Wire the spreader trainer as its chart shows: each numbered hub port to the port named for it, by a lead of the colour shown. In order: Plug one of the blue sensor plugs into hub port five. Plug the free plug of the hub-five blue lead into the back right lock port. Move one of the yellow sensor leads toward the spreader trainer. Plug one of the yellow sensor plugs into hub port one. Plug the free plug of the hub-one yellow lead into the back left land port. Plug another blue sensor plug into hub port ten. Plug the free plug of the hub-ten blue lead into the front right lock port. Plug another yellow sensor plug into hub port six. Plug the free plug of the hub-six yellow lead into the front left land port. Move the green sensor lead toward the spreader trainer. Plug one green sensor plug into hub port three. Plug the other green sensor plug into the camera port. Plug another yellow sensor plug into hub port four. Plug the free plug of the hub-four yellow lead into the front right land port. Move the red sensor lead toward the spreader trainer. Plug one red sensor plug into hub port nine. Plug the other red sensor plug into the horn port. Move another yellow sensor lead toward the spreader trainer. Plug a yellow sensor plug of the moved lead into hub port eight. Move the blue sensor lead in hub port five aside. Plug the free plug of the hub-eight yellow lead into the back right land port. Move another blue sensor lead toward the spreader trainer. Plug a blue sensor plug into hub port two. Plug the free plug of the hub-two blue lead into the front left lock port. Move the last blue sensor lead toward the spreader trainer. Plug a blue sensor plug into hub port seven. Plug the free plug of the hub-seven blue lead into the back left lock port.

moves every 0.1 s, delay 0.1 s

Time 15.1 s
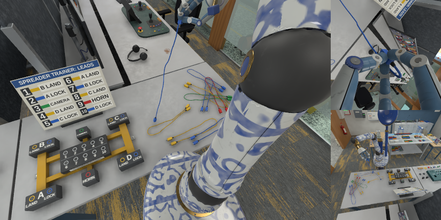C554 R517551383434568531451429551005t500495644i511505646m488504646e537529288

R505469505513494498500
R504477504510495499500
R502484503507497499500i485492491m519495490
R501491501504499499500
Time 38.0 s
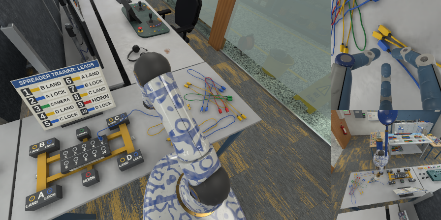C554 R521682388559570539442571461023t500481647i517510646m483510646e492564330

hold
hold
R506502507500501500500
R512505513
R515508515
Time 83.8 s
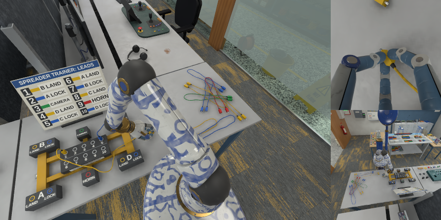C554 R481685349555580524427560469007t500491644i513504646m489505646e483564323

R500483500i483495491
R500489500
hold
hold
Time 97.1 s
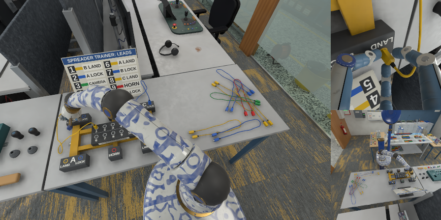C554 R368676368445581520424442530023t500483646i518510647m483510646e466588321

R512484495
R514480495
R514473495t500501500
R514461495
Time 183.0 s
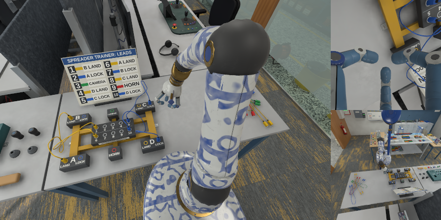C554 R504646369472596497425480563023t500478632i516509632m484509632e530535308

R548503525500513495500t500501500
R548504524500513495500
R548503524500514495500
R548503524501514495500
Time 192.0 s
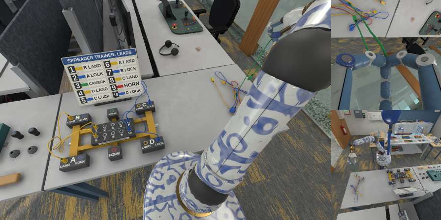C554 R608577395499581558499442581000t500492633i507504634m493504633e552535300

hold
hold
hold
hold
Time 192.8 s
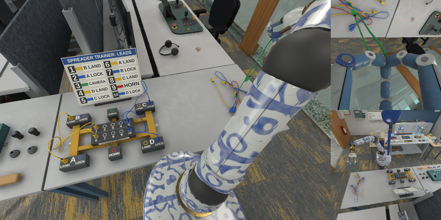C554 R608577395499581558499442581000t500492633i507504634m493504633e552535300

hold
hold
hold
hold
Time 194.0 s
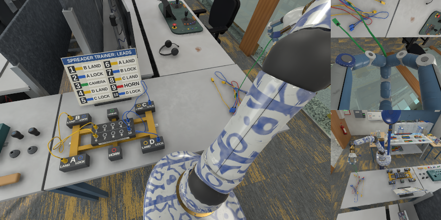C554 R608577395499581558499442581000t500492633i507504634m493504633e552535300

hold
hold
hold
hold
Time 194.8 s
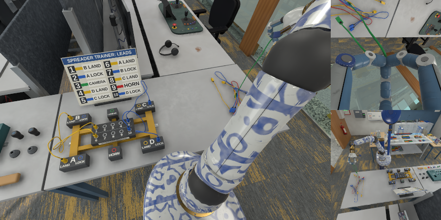C554 R608577395499581558499442581000t500492633i507504634m493504633e552535300

hold
hold
hold
hold
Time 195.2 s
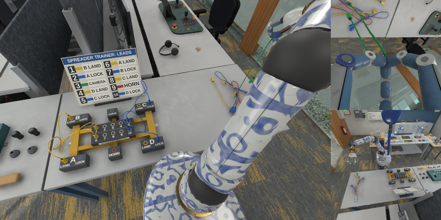C554 R608577395499581558499442581000t500492633i507504634m493504633e552535300

hold
R500521500
R500535500
R500508500
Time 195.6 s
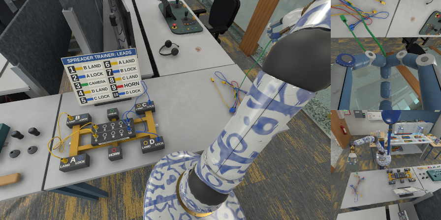C554 R608581395499581558499442581000t500492633i507504634m493504633e552535300

R500477499
R499494499
R500523500
R500506501
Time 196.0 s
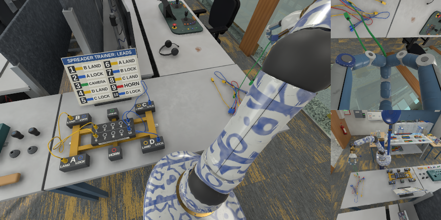C554 R608581395499581558499442581000t500492633i507504634m493504633e552535300

R500473500
R499472499
R500489500
hold
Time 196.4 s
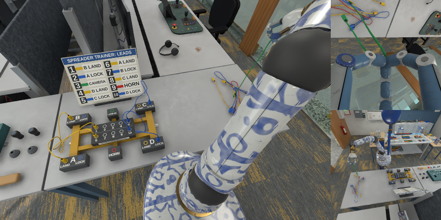C554 R608577395499581558499442581000t500492633i507504634m493504633e553535301

hold
hold
hold
hold
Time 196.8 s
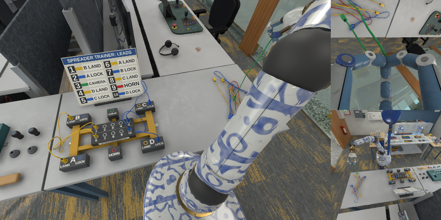C554 R608577395499581558499442581000t500492633i507504634m493504633e553535301

hold
hold
hold
hold
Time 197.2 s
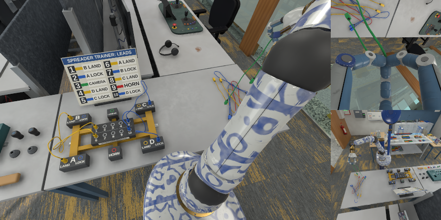C554 R608577395499581558499442581000t500492633i507504634m493504633e553535300

hold
hold
hold
hold
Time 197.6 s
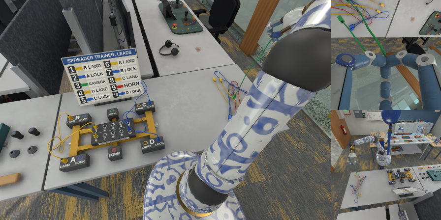C554 R608577395499581558499442581000t500492633i507504634m493504633e553535300

hold
hold
hold
hold
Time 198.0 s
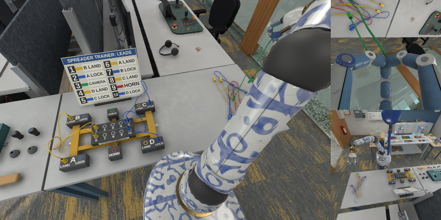C554 R608577395499581558499442581000t500492633i507504634m493504633e553535300

R498500499499500500500
R496501498498500500500
R493503496497500500500
R491505495495500500500
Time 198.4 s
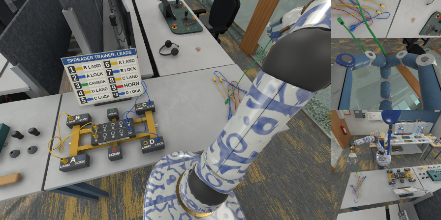C554 R607578395499582557499443582000t500492633i507504634m493504633e552535300

R487507494492500500500
R483509493491500500500
R480511491489500499500
R477513489487499499500
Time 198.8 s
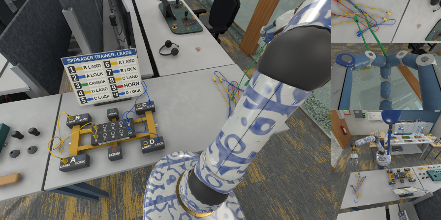C554 R602581392499587549499451587000t500492633i507504634m493504633e550534300

R476519489486498500500
R475524489486497500500
R476528489487495499500
R477531489488494498500
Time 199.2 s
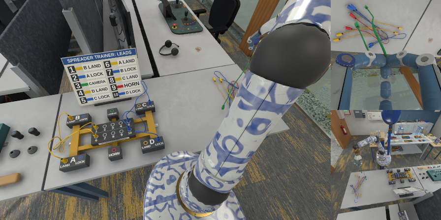C554 R592589387499595531497469595000t500492633i507504634m493504633e546534301

R477534490489492498500
R477536491490491498500
R477537492492489498500
R475538492494487498500
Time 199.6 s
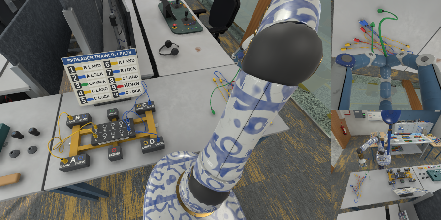C554 R582604382499599516485484598000t500492633i507504634m493504633e543533302

R474539493496486498500
R473538493497485499500
R470537493498485499500
R467535492499485499500
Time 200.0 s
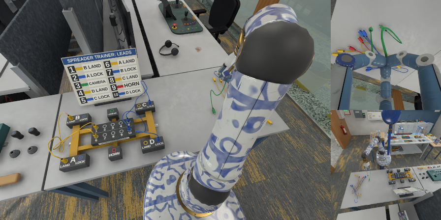C554 R571621379499600509465491593000t500492633i507504633m493504633e541533302

R462532491499484499500
R459529490498485499500
R457528490498485499500
R456527490499485499500
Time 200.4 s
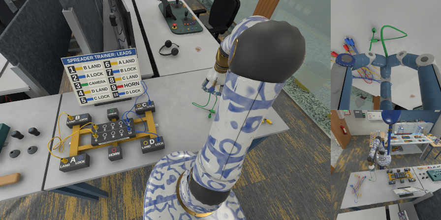C554 R555635375500600507444494583000t500492633i506504633m493504633e537533302

R456526490499485500500
R457524490498485500500
R458524490498485500500
R458524491499485500500
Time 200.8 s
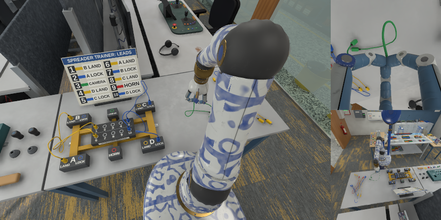C554 R536647371500600504427497568000t500492633i506504633m493504633e533534305

R462523492499487500500
R465522493499488500500
R469520493499488500500
R473518494499490500500
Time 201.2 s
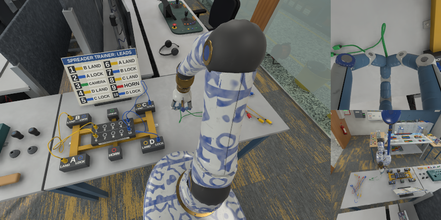C554 R519657367500600502414499552000t500492633i506505633m493504633e529536310

R478515496499492500500
R481514497499493500500
R486511498500494501500
R491509498500496501500
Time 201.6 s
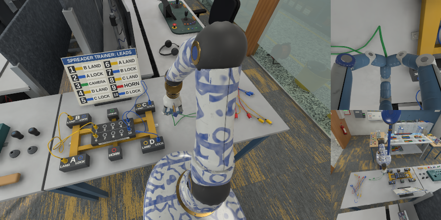C554 R509664365500600500408500540000t500492633i506505633m493504633e524539315

R495507499500498500500
R496505500500498500500
hold
hold
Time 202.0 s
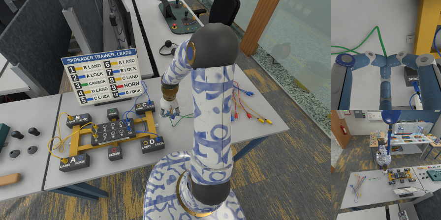C554 R506668365500600500407500536000t500492633i506505633m493504633e523541318

hold
Ri487491488
Rt500505498i491494495m509495495
Rt500488509i509504510m491506510
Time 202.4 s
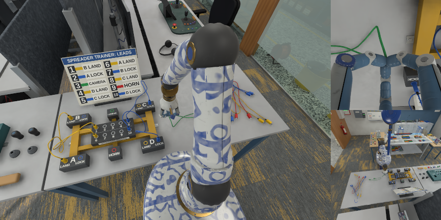C554 R506668365500600500406500535000t500492633i506505633m493503633e523541318

Rt500460517i539522518m461523518
Rt500435513i557532514m447531515
Rt500447505i553530503m449530504
Rt500465496i532518495m468519495
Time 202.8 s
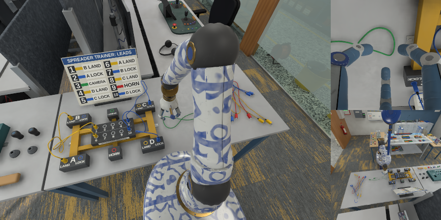C554 R506668365500600500406500535073t500454651i538522652m462522651e523541318

Rt500484496i515509495m484510495
hold
hold
hold
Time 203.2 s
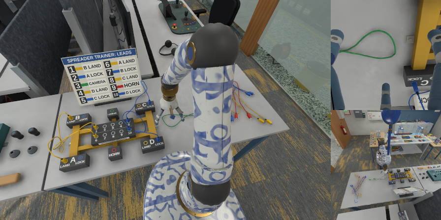C554 R506668365500600500406500535142t500419647i570540647m430541647e523541318

R503490500500499498500t500504500i499499500m501499500
R507482501501497495500t500513500i494496500m506496500
R512482502502493491500i490494500m510494500
R516488503502491488500t500510500i491495500m509495500
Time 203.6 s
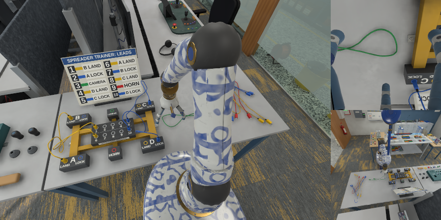C554 R507664365503600501406502533140t500423647i568539647m432539647e523539315

R518492504501490486500t500506500i491495499m509495499
R518493504501490485500t500505500i491495499m509495499
R519493503501490485500t500504500i491495500m509495500
R519494503501490485500t500505500i490494500m510494500
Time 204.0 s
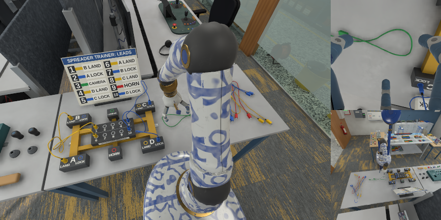C554 R515659367521598505404520520113t500435647i556532647m445532647e519538312

R519495504500490485500t500507500i489494500m511494500
R519495504499490484500t500508500i490494500m510494500
R519495503499491484500t500508500i490494500m510494500
R518495503499491484500t500508500i490494500m510494500
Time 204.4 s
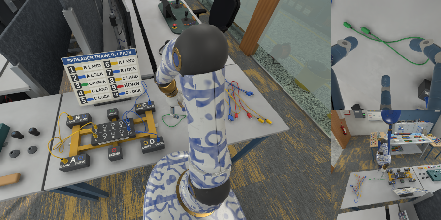C554 R524657368540591509409540506089t500443647i544525647m457525647e516539312

R519495503498491484500t500508500i490494500m510494500
R519495504497491485500t500508500i489494500m510494500
R517495503497492486500t500511500i489494500m511494500
R514496503498494487500t500512500i489494500m511494500
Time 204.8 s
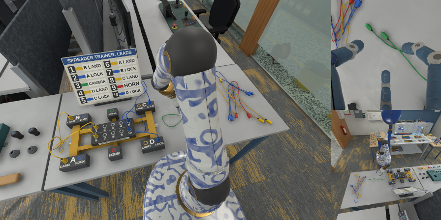C554 R533654370558580513420559492065t500453647i532518647m468518647e512541313

R511497502499496490500t500512500i489494500m511494500
R508498502499497493500t500513500i495497500m505497500
R505499500499498496500t500513500i495497500m505497500
R502499500t500512500
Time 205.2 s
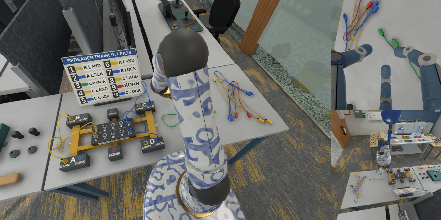C554 R538653371568572515430570485037t500468647i520512647m480512647e509542315

Rt500503499i493496498m507496498
Rt500502500i499499500m501499500
R501501501t500503500
R507509504500502500500e495506507
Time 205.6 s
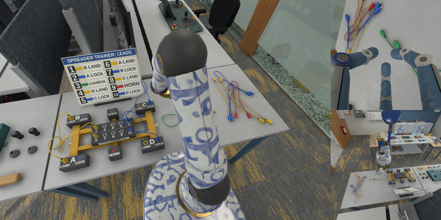C554 R538652371569571516431571484023t500477646i515509646m485509646e508543315

R515518509500504500500t500502500
R522527515500506501500
R528533519500507501500
R532536521500508500500
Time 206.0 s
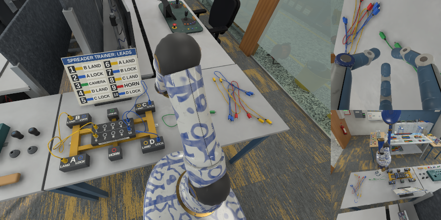C554 R544659375570571511430571488023t500480647i517509647m483510647e507548322

R532536521501508500500
R530535519501508500500
R527532518501507500500
R521525514501505500500
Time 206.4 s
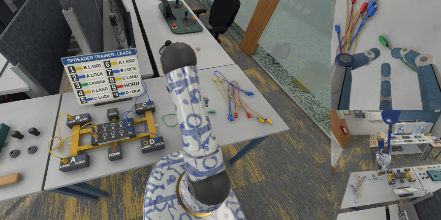C554 R558675383571571502429571497023t500480647i517509647m483510647e510563337

R515517509501503500500
R508509505
hold
hold
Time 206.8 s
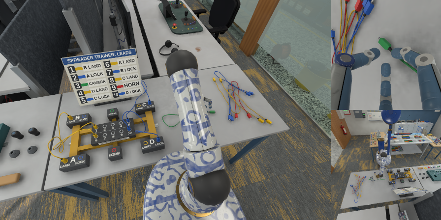C554 R565683388571570498430571502023t500480647i517509647m483510647e513571344

hold
hold
R509502499
R517504498
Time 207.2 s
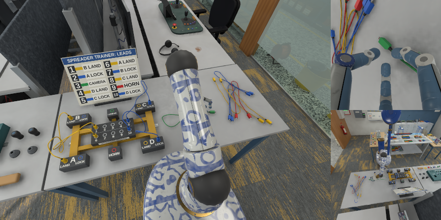C554 R565683388571570499430571502023t500480647i517509647m483510647e513571344

R518507499500499501500
R515508499
R512509499
R508510499
